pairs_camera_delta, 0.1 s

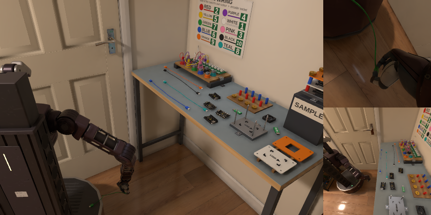R -220 542 1535, 34 92 20, -68 9 73, 3, tips 15 28 91, 15 49 91, 6 38 53, -9 36 47, -18 35 43. Base. Camera 1446, 1 -85 -53

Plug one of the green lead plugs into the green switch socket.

position x=+1 y=-17 z=-11 grip=-3 thumb thumb_x=+2 thumb_y=+19 thumb_z=-11 index index_x=+3 index_y=-16 index_z=-10 middle middle_x=+0 middle_y=+0 middle_z=+0 ring ring_x=+0 ring_y=+0 ring_z=+0 little little_x=+1 little_y=-1 little_z=+1 | base forward=+0 left=+0 turn_left=+0.0
